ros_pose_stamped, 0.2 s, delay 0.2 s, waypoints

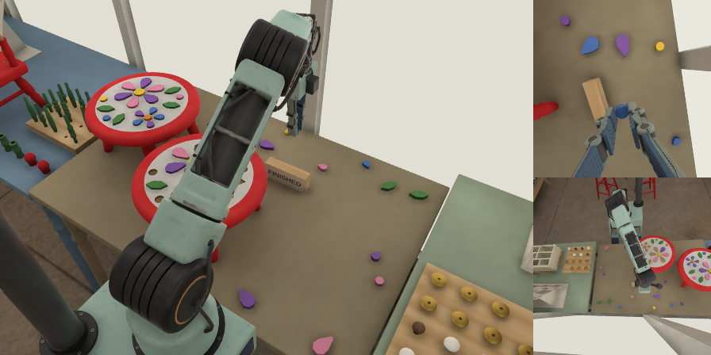R 649 144 157, 1 0 -100, 100 3 1, 19. Base. Camera -148 -296 917, 57 38 -73, 55 -83 -1
pose: {position: {x: 0.6485, y: 0.1443, z: 0.1570}, orientation: {x: 0.695, y: 0.719, z: 0.002, w: 0.003}}
gripper: {position: 0.0192}
base: {forward: 0.0000, left: 0.0000, turn_left: 0.000}

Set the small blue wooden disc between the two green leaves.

pose: {position: {x: 0.5814, y: 0.1660, z: 0.2184}, orientation: {x: 0.692, y: 0.722, z: -0.001, w: 0.000}}
gripper: {position: 0.0000}
base: {forward: -0.0003, left: 0.0003, turn_left: 0.000}
